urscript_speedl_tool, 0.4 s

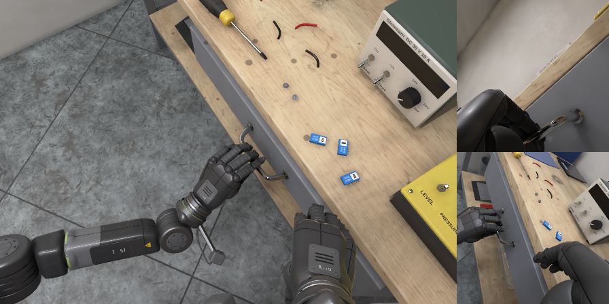R 83 532 50, 0 100 0, 23 0 97, 96, tips 15 -12 123, 21 106 124, 4 106 125, -13 107 122, -28 104 102. L 37 686 254, 72 26 65, -20 97 -17, 0, tips 16 -42 123, 22 -51 126, 6 -49 124, -12 -59 121, -28 -53 109. Camera 1482, -3 93 37, 100 3 0

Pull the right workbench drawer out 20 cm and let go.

speedl(in_tool([-0.003, 0.001, 0.001, 0.00, 0.00, 0.00]), a=5) # right
rq_move(0) # right
set_thumb([0.000, 0.000, 0.000]) # right
set_index([0.000, 0.000, 0.000]) # right
set_middle([0.000, 0.000, 0.000]) # right
set_ring([0.000, 0.000, 0.000]) # right
set_little([0.000, 0.000, 0.000]) # right
speedl(in_tool([-0.029, 0.047, -0.175, 0.00, 0.00, 0.00]), a=5) # left
rq_move(255) # left
set_thumb([0.000, 0.000, 0.000]) # left
set_index([0.000, 0.000, 0.000]) # left
set_middle([0.000, 0.000, 0.000]) # left
set_ring([0.000, 0.000, 0.000]) # left
set_little([0.000, 0.000, 0.000]) # left
